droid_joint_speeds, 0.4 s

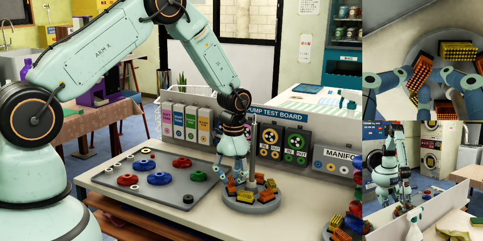R joints 23 45 94 5 33 25, 480 -215 823, 1 -1 -100, 62 -78 1, 21, tips 0 -22 147, 14 10 145, -13 10 145. Torso joints 290. Base. Camera -434 -653 1359, 78 53 -33, 56 -83 -2

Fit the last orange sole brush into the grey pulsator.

[0.00, 0.06, -0.02, 0.00, -0.03, 0.00, 0.95, 0.000, 0.000, 0.000, 0.001, -0.002, -0.001, 0.002, -0.001, 0.002, 0.000, 0.000, 0.000, 0.000]
